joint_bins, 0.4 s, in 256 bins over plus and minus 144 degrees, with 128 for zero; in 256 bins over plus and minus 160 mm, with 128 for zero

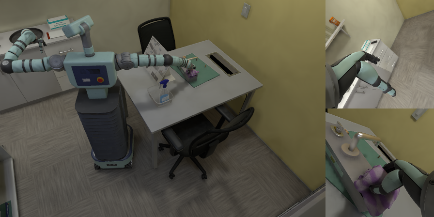R joints 20 85 -61 48 118 -13 19, 348 -790 105, 14 -2 -99, 61 -79 11, 34, tips 16 17 105, 17 63 105, 4 62 105. L joints -49 84 67 125 112 -80 43, 326 456 387, 0 0 -100, -100 0 0, 81, tips 13 10 103, 18 -89 104, 3 -89 105. Torso joints 296. Base. Camera -1272 -409 1440, 66 -5 -75, -5 -100 2

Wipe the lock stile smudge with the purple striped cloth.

130 124 132 121 130 123 123 60 128 128 128 128 128 128 128 128 128 128 128 128 128 128 128 128 255 128 128 128 128 128 128 128 128 128 128 128 128 128
